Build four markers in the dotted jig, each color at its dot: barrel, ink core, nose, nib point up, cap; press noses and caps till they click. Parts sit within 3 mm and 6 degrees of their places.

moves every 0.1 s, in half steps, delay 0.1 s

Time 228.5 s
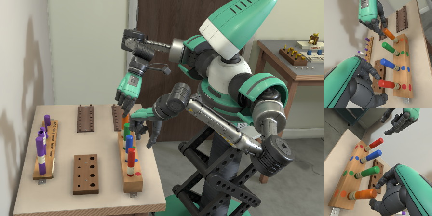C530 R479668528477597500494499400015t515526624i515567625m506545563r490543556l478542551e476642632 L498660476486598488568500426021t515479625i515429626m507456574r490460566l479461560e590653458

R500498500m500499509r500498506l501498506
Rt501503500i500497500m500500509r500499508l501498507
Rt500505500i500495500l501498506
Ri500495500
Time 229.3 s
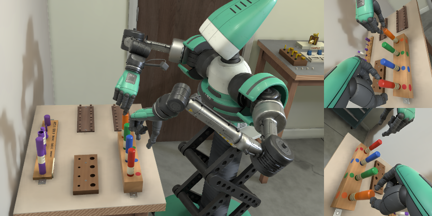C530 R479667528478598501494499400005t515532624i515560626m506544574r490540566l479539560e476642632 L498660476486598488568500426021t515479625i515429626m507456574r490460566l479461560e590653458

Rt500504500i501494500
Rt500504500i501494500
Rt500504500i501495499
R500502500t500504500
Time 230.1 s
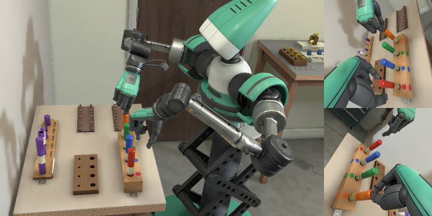C530 R479668528478598500494498400000t515539625i517551625m506544574r490540566l479539560e476642633 L498660476486598488568500426021t515479625i515429626m507456574r490460566l479461560e590653458

R498536502t501509497i501492497m500500497r500500497l500500498
Ri501492497m500500497l500500497
Rm500500497r500500497l501500497
Rm500500497r500500497
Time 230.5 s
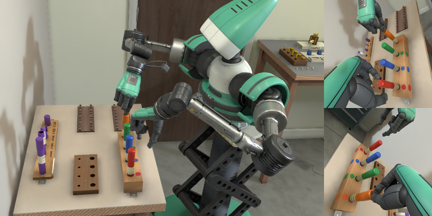C530 R479668528477597499494497400000t514538625i517548625m506544571r490540563l479539557e476643633 L498660476486598488568500426021t515479625i515429626m507456574r490460566l479461560e591653458

R496532502m500500497l500501498
R496518502
R496500502r500501499l500501499
R496486500m500500499e502486498
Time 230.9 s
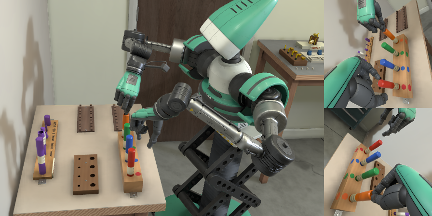C530 R479668528478597499494498400000t514537625i517548624m506544568r490540561l479540555e476643633 L498660476486598488568500426021t515479625i515429626m507456574r490460566l479461560e590653458

R498472500i501496499
R500454504t501503499i500504501m500500501r500500501l500500501
R499444510t501488500i498519502m500500504r500499503l500499503
R488436523t501478500i498527501m500500506r500499505l500498503
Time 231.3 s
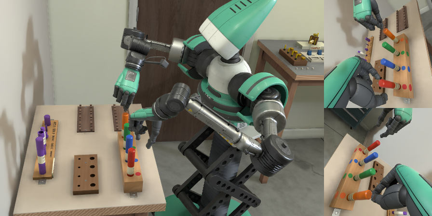C530 R479662528478598501494499400000t515538625i517550625m506544568r490541561l479540555e476639632 L498660476486598488568500426021t515479625i515429626m507456574r490460566l479461560e591653458

R478432539t500478499i498526499m500500505r500499505l501498503
R468434558t500486499i499516499m500500502r500500502l500500502
R463444570m500500501r500500501
R464462572m500500501l500501501e512492555
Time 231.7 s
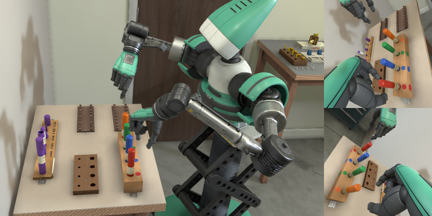C530 R474649537478598500494499400030t515516624i515577625m506544573r490540566l479539559e477636639 L498660475486598488568500426021t515479625i515429626m507456574r490460566l479461560e591653458

R467482566
R475500547
R483516530
R491514513
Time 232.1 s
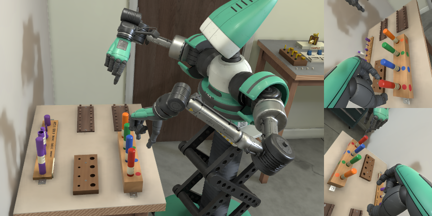C530 R468645548478598500494499400031t515515624i515578626m506544574r490540566l479539559e479636647 L498660476486598488568500426021t515479625i515429626m507456574r490460566l479461560e591652458

hold
hold
hold
hold
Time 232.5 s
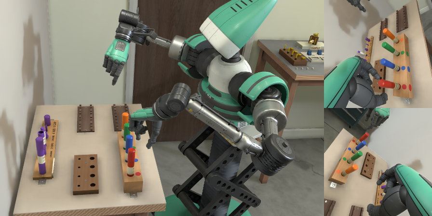C530 R467647550478598501494499400031t515515624i515578626m506544574r490540566l479539559e479638649 L498660475486598488568500426021t515479625i515429626m507456574r490460566l479461560e591653458

hold
hold
hold
hold
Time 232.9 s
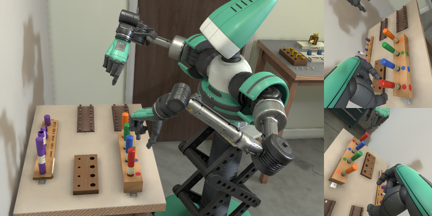C530 R467647550478598501494499400031t515515624i515578626m506544574r490540566l479539559e479638648 L498660476486598488568500426021t515479625i515429626m507456574r490460566l479461560e591653458

hold
hold
hold
hold
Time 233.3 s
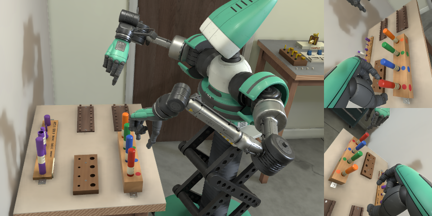C530 R467647550478598501494499400031t515515624i515578626m506544574r490540566l479539559e479638648 L498660476486598488568500426021t515479625i515429626m507456574r490460566l479461560e591653458

done
